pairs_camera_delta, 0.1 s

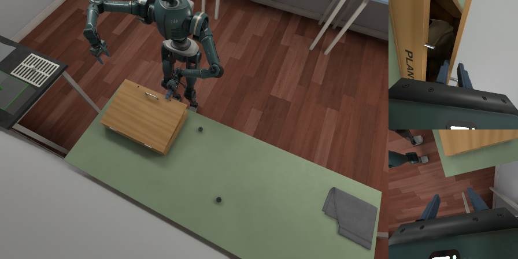R -626 -496 1420, 2 41 91, -44 82 -36, 66. L -197 -234 1500, -41 91 -5, -14 -11 -98, 21. Base. Camera 2235, -1 -40 -91

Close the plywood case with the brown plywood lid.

R: position x=+0 y=+0 z=+0 | L: position x=+1 y=+2 z=+14 rotation rx=-1.5 ry=-0.7 rz=+0.3 grip=-1 | base forward=+0 left=+0 turn_left=+0.0
